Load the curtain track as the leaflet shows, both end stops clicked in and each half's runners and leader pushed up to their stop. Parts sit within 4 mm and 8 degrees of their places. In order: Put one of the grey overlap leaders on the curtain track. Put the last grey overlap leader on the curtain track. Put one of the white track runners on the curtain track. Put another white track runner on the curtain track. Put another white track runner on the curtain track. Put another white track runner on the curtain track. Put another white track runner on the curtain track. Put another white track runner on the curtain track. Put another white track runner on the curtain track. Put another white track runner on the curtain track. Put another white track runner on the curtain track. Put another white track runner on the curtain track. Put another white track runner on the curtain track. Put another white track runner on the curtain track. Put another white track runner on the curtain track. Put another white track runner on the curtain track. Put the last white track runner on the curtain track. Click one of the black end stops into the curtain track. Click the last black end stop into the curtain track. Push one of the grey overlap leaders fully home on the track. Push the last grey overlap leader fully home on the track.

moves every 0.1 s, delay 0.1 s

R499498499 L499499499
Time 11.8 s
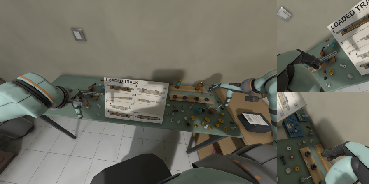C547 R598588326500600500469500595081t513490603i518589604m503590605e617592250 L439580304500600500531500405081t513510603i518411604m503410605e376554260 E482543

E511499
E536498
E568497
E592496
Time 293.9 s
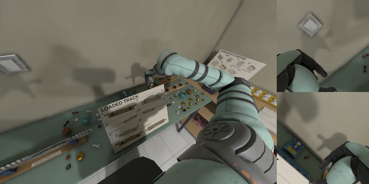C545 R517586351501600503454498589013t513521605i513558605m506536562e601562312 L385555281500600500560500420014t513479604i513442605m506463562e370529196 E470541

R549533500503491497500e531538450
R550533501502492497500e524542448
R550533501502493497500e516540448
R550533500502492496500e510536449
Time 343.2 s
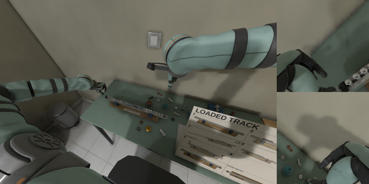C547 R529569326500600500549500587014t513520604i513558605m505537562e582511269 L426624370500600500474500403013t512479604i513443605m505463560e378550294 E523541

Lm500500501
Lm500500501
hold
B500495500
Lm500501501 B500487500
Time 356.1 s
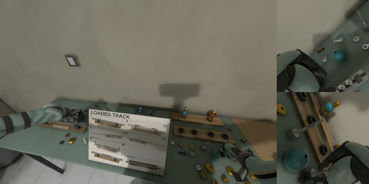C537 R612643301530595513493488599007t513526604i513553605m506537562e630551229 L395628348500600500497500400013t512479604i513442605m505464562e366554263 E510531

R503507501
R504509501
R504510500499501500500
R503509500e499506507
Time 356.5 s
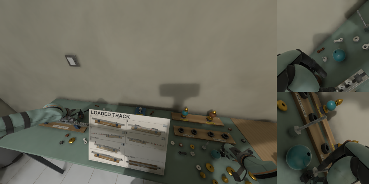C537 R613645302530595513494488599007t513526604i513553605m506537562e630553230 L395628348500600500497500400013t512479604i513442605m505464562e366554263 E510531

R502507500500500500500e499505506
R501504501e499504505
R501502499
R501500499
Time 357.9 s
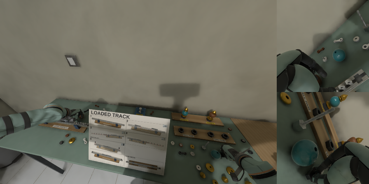C537 R614650302530595512494489599000t513532605i513547606m505537563e629555232 L395628348500600500497500400013t512479604i513442605m505464562e366554263 E510531

Rt500505500i501495500
R500499499t500503499i500497499m500500499
R500500499t501506497i501493497m501500498
Rt501508497i501491496m501500497
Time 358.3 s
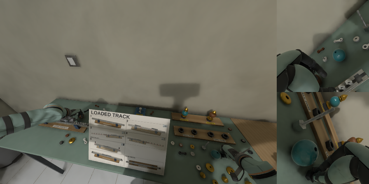C537 R614650302530595512494489599000t512533605i514544606m505537562e630555232 L395628348500600500497500400013t512479604i513442605m505464562e366554263 E510531

Rt501508497i501495497
Rt502506498i500499499m500500497
Rt502507498i500499499
Rt503507498i500499499m500500497
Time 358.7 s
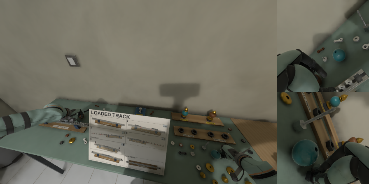C537 R614650302530595512494489599000t511532605i514543605m505537559e630556232 L395628348500600500497500400013t512479604i513442605m505464562e366554263 E510531

Ri500499499
R500498499t503505498i500501499m500500498
R498490498i500501499
R497477497t503506498i500501499
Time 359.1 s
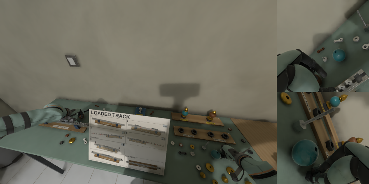C537 R614649302530595512494489599000t512532605i514543605m505537556e629555232 L395628348500600500497500400013t512479604i513442605m505464562e366554263 E510531

R497457496500500501500i500500499m500500501
R496439496500500502500
R494428498499500503500
R492425501498500505500t500508498i500499499
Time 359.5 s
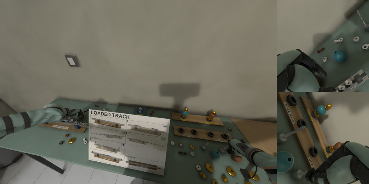C537 R612629301528595512495489599000t514532605i514543605m505537557e629544224 L395628348500600500497500400013t512479604i513442605m505464562e365554263 E510531

R487432504498500506500t500509497i500499498m500500499
R482443507497500507500t501510497i501498498m500500498
R477453508497500507500i501495497
R473458509497500507500i501493497m500500498
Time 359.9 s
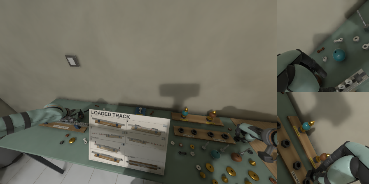C537 R606601303520598508496493600000t513535604i514546605m505537556e627532214 L395628348500600500497500400013t512479604i513442605m505464562e366554264 E510531

R472460509497500507500t501506498m500500498
R472461509497499507500
R471461508498500507500
R471462507498500507500
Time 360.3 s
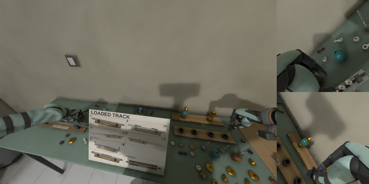C537 R593584307510599504496497600000t513535604i514545605m506537554e626530218 L395628348500600500497500400013t512479604i513442605m505464562e366554263 E510531

R473465506498500506500
R477470505498500506500
R483479504498500504500
R490487502499500502500e498495509
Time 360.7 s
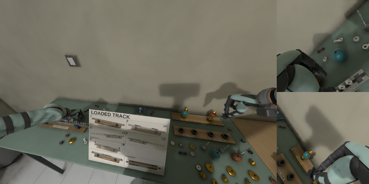C537 R581570310501600500496500600000t513535604i514545605m506537554e626529227 L395628348500600500497500400013t512479604i513442605m505464562e366554263 E510531

R496493500
R499497499500500501500
hold
hold
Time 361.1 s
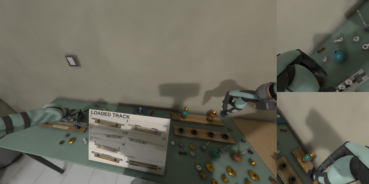C537 R579568311500600500496500600000t513535604i514545605m506537554e625527228 L395628348500600500497500400013t512479604i513442605m505464562e366554263 E510531

hold
hold
R501499498
R502499498
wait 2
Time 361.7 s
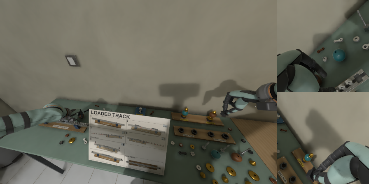C537 R580568310500600500496500600000t513535604i514545605m506537554e625527227 L395628348500600500497500400013t512479604i513442605m505464562e366554263 E510531

hold
B500502500
B500508500
B500517500
B501526500
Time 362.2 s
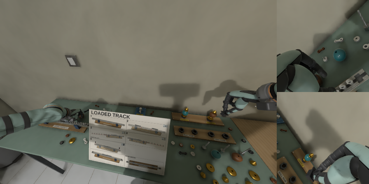C537 R580569311499600500496500600000t513535604i514545605m506537554e623527228 L394627348499600500497500400013t512479604i513442605m505464562e363554264 E510531

B501534499
B501541499
B501548500
B501555500
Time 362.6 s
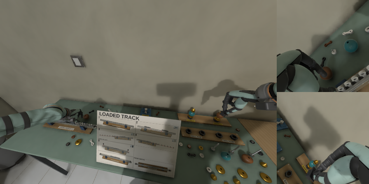C537 R579568311500600500496500600000t513535604i514545605m506537554e622527228 L394628348500600500497500400013t512479604i513442605m505464562e362554264 E510531

B501560499
B501564499
B501566499
B501568499
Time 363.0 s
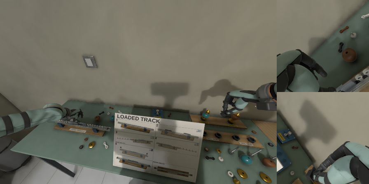C537 R580568311499600500496500600000t513535604i514545605m506537554e621527228 L395628348500600500497500400013t512479604i513442605m505464562e361554264 E510531

B501569500
B501569500
B501567499
B501564499
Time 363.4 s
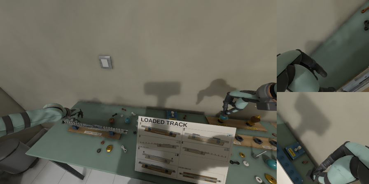C537 R580568310500600500496500600000t513535604i514545605m506537554e622527228 L395628348500600500497500400013t512479604i513442605m505464562e362554264 E510531

B501561499
B501556499
B501549500
B501542500
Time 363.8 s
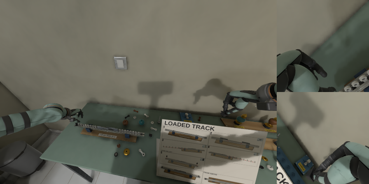C537 R580568310500600500496500600000t513535604i514545605m506537554e624527227 L395628348500600500497500400013t512479604i513442605m505464562e364554264 E510531

B501535500
B500527499
B500519500
B500510500
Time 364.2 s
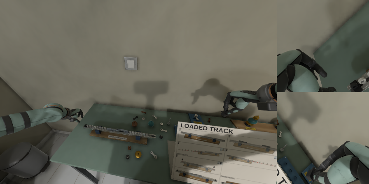C537 R581568310500600500496500600000t513535604i514545605m506537554e626527226 L396628348500600500497500400013t512479604i513442605m505464562e366554263 E510531

hold
hold
R495500500 B500500500
R482500503500501498500
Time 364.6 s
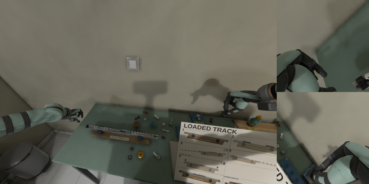C537 R580568310500600500496500600000t513535604i514545605m506537554e626528227 L395628348500600500497500400013t512479604i513442605m505464562e366554263 E510531

R465501507501502496500
R451503510501503495500
R440505513501504495500
R434507515502505494500
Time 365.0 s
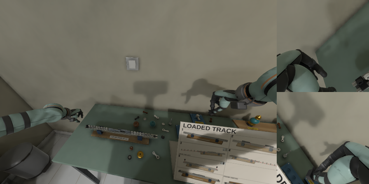C537 R567570314504600500499500600000t513535604i514545605m506537554e622527242 L395628348500600500497500400013t512479604i513442605m505464562e366554263 E510531

R432513515502505494500
R432521514503505494500
R437535512503505494500
R446548509502505494500
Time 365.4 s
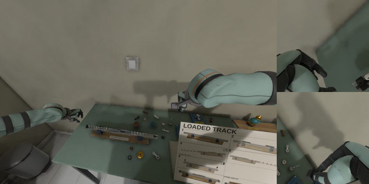C537 R534578321516599503507496600000t513535604i514545605m506537554e593523279 L395628348500600500497500400013t512479604i513442605m505464562e366554263 E510531

R463559506502505495500
R479566503503504495500
R491569501503504495500
R498568499503505495500
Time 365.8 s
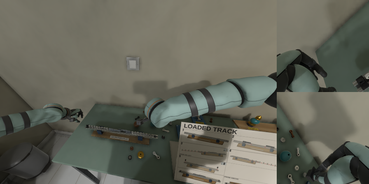C537 R520605324526597504514492599000t513535604i514545605m506537554e572536293 L395628348500600500497500400013t512479604i513442605m505464562e366553263 E510531

R501563498502505495500
R501554498502503496500
R501538498502502497500
R501522498
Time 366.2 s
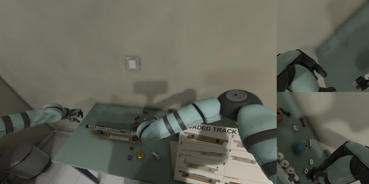C537 R519628325533594506519488597000t513535604i514545605m506537554e564549296 L395628348500600500497500400013t512479604i513442605m505464562e366553263 E510531

R502509498501501500500
R502502498
R501499498500500500500t501503499i501495498
Rt500501500i500496499m500500501
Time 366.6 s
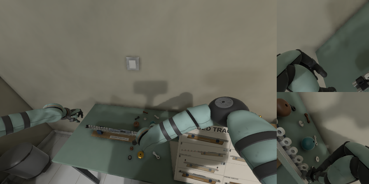C537 R520635324534594506520486597000t513535604i514545605m506537554e562554296 L395628348500600500497500400013t512479604i513442605m505464562e366553263 E510531

Rm500500502
R501499500499500501500t501503499
R501500500498500503500i501497499m500500502
R500501499497499503500
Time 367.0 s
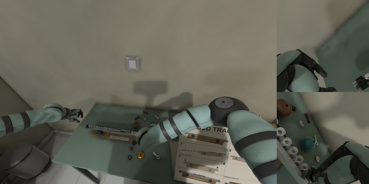C537 R520635324534594506520487597000t513533605i514545605m506537555e562554296 L395628348500600500497500400013t512479604i513442605m505464562e366553263 E510531

R500501499497499503500
hold
R501500499
hold
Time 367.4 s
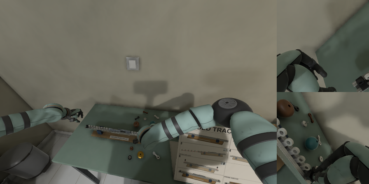C537 R519636324530595502519491598000t513534604i514545605m506537556e564555296 L395628348500600500497500400013t512479604i513442605m505464562e366553263 E510531

hold
hold
R501498499499502500500
R501498500498505500500
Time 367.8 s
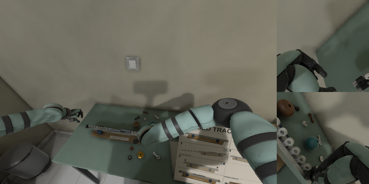C537 R519636324530595501521492598000t513534604i514545605m506537556e564555296 L395628348500600500497500400013t512479604i513442605m505464562e366553263 E510531

R501499500499505500500
R501500500
R501501499
R501503499
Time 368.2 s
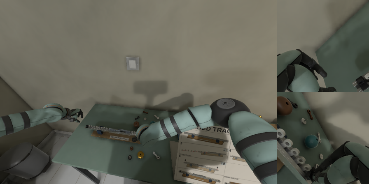C537 R519636325530595499525493597000t513534604i514545605m506537556e563555296 L395628348500600500497500400013t512479604i513442605m505464562e366553263 E510531

R501502499
hold
hold
R501500499
R501502499
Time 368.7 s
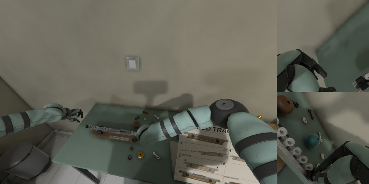C537 R519637325530595499525493597000t513534604i514545605m506537556e563556296 L395628348500600500497500400013t512479604i513442605m505464562e366553263 E510531

R500503499
R501503499
R501503499
R501505499t501504499i500496499
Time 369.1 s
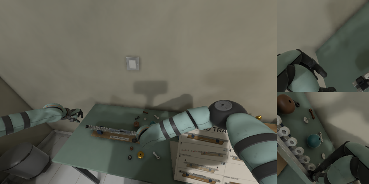C537 R519639325530595499525493597000t513534604i514545605m506537556e563557296 L395628348500600500497500400013t512479604i513442605m505464562e366554263 E510531

R502507499t502505499i500495498
R502508499i501494498m500500499
R502510498t502507498m500500498
R503512499i501493497
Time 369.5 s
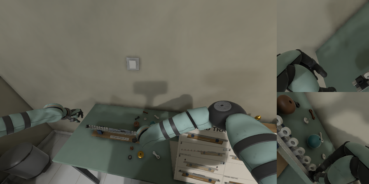C537 R519639326530595500525492597000t511534604i514545605m506537556e563558297 L395628349500600500497500400013t512479604i513442605m505464562e366554264 E510531

R502499500m500500498
Rm500501498
hold
hold
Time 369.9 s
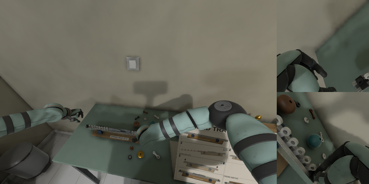C537 R519639325530595499525493597000t512534604i514544605m506537554e563558296 L395628348500600500497500400013t512479604i513442605m505464562e366554263 E510531

hold
hold
R502500499t500505498i500497499 L501499499
R502500498t500501500i500499500
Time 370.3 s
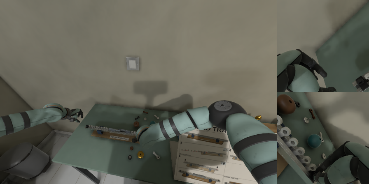C537 R519639325530595499525493597000t512534604i514544605m506538553e563558296 L395628348500600500497500400013t512479604i513442605m505464562e366554263 E510531

Rt500499500i500501500
Rt500498500i500501500
Rt500497500i500502500
Rt500496500i500502500
Rt500490501i499508500m500500502
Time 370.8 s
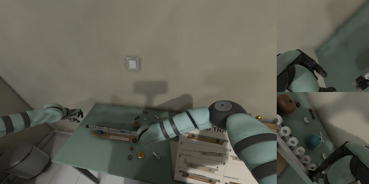C537 R519639325530595499525493597000t512533604i514547605m506538553e563558296 L395628348500600500497500400013t512479604i513442605m505464562e366554263 E510531

Rt500485500i499511500m500499505
Rt500484500i499509500m500499504
Rt501490500m500498504
R501498499t501499500m500499503
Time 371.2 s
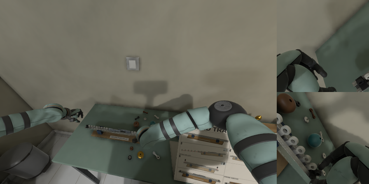C537 R519639325530595499525493597015t512519604i513557605m506537557e563558296 L395628348500600500497500400013t512479604i513442605m505464562e366554263 E510531

Rt500503501m500499503
R500496499
R500490499m500500502
R499484499500500501500t500501500
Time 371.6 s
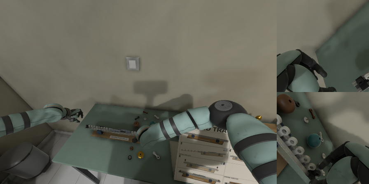C537 R519637325530595499525493597013t513521605i513558605m506536561e563556296 L395628348500600500497500400013t512479604i513442605m505464562e366554263 E510531

R493481500500500502500
R484482502500499504500m500501501
R470489504499498507500
R457495506499497509500
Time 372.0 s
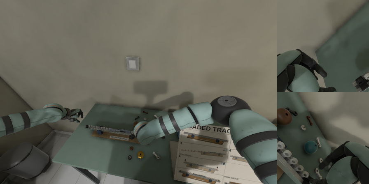C537 R511631326524597499524495597013t513521605i513558605m506536562e560553297 L395628348500600500497500400013t512479604i513442605m505464562e366554263 E510531

R446497508500496512500
R442497509500496513500
R447497508500496512500
R456497506501496511500
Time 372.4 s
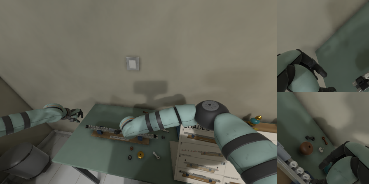C537 R487631330508600498519500598013t513521605i513558605m506537562e549559296 L395628348500600500497500400013t512479604i513442605m505464562e366554263 E510531

R470498504501497508500
R483498502501498505500
R493498500
hold
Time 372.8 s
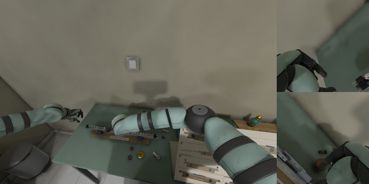C537 R478630332500600499516501599013t513521605i513558605m506537562e544561295 L395628348500600500497500400013t512479604i513442605m505464562e366554263 E510531

hold
hold
R501506499t500504500i500498501
R501513499t500505500i500497501
R501515499t500505500i500496500
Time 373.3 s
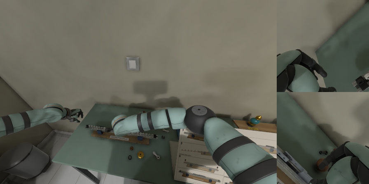C537 R478633332500600499516501599011t513523605i513557606m506537562e544564295 L395628348500600500497500400013t512479604i513442605m505464562e366554263 E510531

R501514500t500505500i500493500
R501510499501500500500t500505500i501493500
R501505498t500505500i501494500
R501502499t500505500i501493500
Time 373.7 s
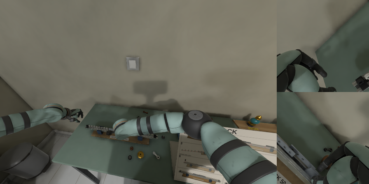C537 R478638332500600500516500599002t513529605i513550606m506537562e543567294 L395628348500600500497500400013t512479604i513442605m505464562e366554263 E510531

Rt500505500i501494500
Rt500505500i501494499
Rt500504498i500495498
Rt501508497i501491497m500500498
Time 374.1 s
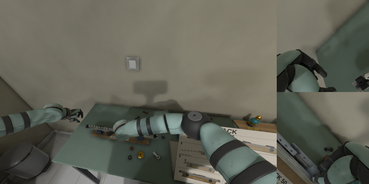C537 R478639332500600500516500599000t513532605i514546606m506537562e543568294 L395628348500600500497500400013t512479604i513442605m505464562e366554263 E510531

Rt501509496i502491496m500500497
Rt501510497i502490497
Rm500500497
R502498498
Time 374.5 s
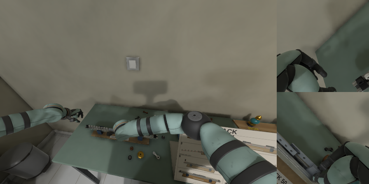C537 R478639332500600500516500599000t513533604i514545606m506537559e543568294 L395628348500600500497500400013t512479604i513442605m505464562e366554263 E510531

R504498498
R504498498t501509497m500500497
R503498498
hold
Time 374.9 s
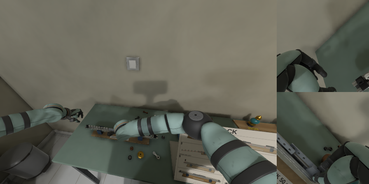C537 R479639332500600500516500599000t513532605i515545606m506537556e544567294 L395628348500600500497500400013t512479604i513442605m505464562e366554263 E510531

Rm500500498
R501498499
hold
Rm500501498
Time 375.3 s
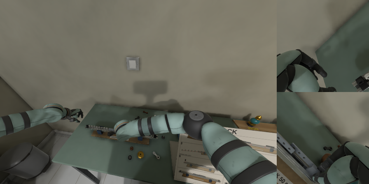C537 R479639332500600500516500599000t513532605i515545606m506537554e544567294 L395628348500600500497500400013t512479604i513442605m505464562e366554263 E510531

hold
hold
R502498498
hold
R501498499
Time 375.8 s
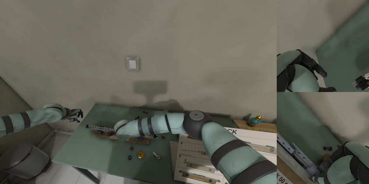C537 R479639331500600500516500599000t513532605i515545606m506538552e544567294 L395628348500600500497500400013t512479604i513442605m505464562e366554263 E510531

hold
hold
hold
Rt500507498i500494498 L507498497
